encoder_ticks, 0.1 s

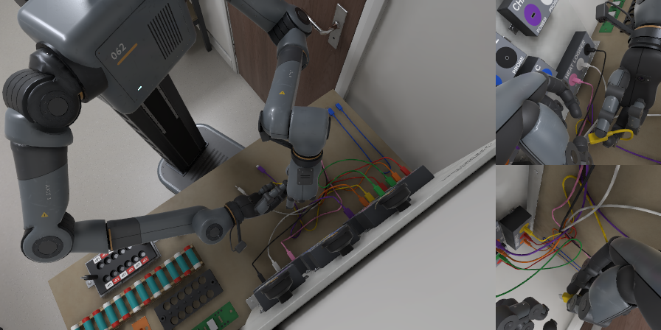R joints 17 57 -60 102 -8 20 -136, 506 -43 149, 33 86 39, 20 34 -92, 1, tips 16 37 123, 24 55 125, 6 55 124, -13 42 57. L joints 45 24 -46 104 49 -85 11, 526 -38 183, -13 16 -98, -55 81 21, 12, tips 18 -26 107, 26 -66 109, 6 -43 75, -13 -40 66. Torso joints 739. Base. Camera 587 -229 911, -25 23 -94, 82 56 -8
2236,2692,1363,3210,1953,2273,505,1,16,37,123,24,55,125,6,55,124,-13,42,57,2560,2327,1520,3235,2606,1078,2174,12,18,-26,107,26,-66,109,6,-43,75,-13,-40,66,739,0,0,2048

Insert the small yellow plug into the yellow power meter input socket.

2233,2693,1366,3218,1954,2253,510,0,23,78,100,22,32,113,6,35,112,-13,41,58,2554,2330,1524,3243,2598,1076,2190,11,18,-29,107,26,-64,109,6,-43,75,-13,-40,66,739,0,0,2048
